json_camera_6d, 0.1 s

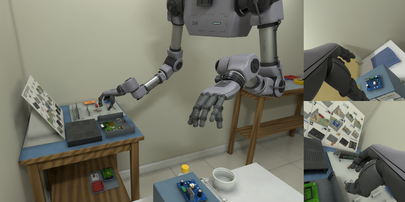R -286 34 1311, -35 87 34, -89 -42 16, 37, tips 15 21 124, 23 73 126, 5 73 125, -11 40 66, -27 38 59. L 161 64 623, -19 98 1, 79 15 59, 96, tips 15 12 123, 26 -105 124, 5 -106 125, -16 -106 122, -40 -102 103. Base. Camera 566, 1 -94 -34
{"right": {"position": [-0.286, 0.034, 1.311], "rotation": [-0.286, 0.246, -0.926, -0.890, -0.425, 0.163], "gripper": 0.037, "thumb": [0.015, 0.021, 0.124], "index": [0.023, 0.073, 0.126], "middle": [0.005, 0.073, 0.125], "ring": [-0.011, 0.040, 0.066], "little": [-0.027, 0.038, 0.059]}, "left": {"position": [0.161, 0.064, 0.623], "rotation": [-0.579, -0.120, 0.806, 0.793, 0.148, 0.591], "gripper": 0.096, "thumb": [0.015, 0.012, 0.123], "index": [0.026, -0.105, 0.124], "middle": [0.005, -0.106, 0.125], "ring": [-0.016, -0.106, 0.122], "little": [-0.040, -0.102, 0.103]}, "base": [0.000, 0.000, 0.000]}

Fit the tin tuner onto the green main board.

{"right": {"position": [-0.299, 0.027, 1.334], "rotation": [-0.440, 0.191, -0.877, -0.830, -0.459, 0.317], "gripper": 0.037, "thumb": [0.015, 0.021, 0.124], "index": [0.023, 0.073, 0.126], "middle": [0.005, 0.073, 0.125], "ring": [-0.012, 0.040, 0.065], "little": [-0.027, 0.038, 0.059]}, "left": {"position": [0.160, 0.065, 0.623], "rotation": [-0.579, -0.120, 0.806, 0.793, 0.149, 0.591], "gripper": 0.096, "thumb": [0.015, 0.012, 0.123], "index": [0.026, -0.105, 0.124], "middle": [0.005, -0.106, 0.125], "ring": [-0.016, -0.106, 0.122], "little": [-0.040, -0.102, 0.103]}, "base": [0.000, 0.000, 0.000]}
